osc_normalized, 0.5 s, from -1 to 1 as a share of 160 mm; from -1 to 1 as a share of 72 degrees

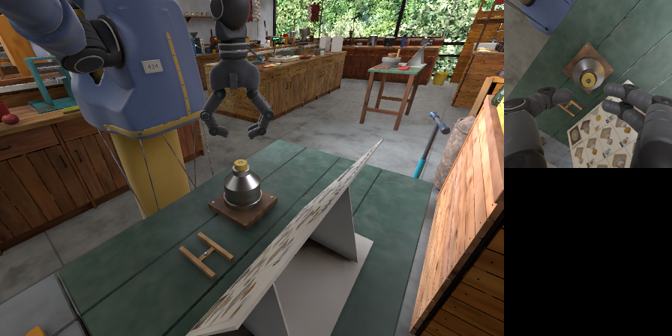R 625 -147 228, -1 0 -100, 79 61 -1, 48, tips 0 -36 159, 15 34 160, -15 34 160. Base. Camera 977 -547 452, -53 67 -52, 80 60 -3

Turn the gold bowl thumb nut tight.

[0.005, 0.002, 0.108, 0.000, 0.000, 0.000, 0.37, 0.000, 0.000, 0.000, 0.000, 0.000, 0.000, 0.000, 0.000, 0.000, 0.000, 0.000, 0.000]
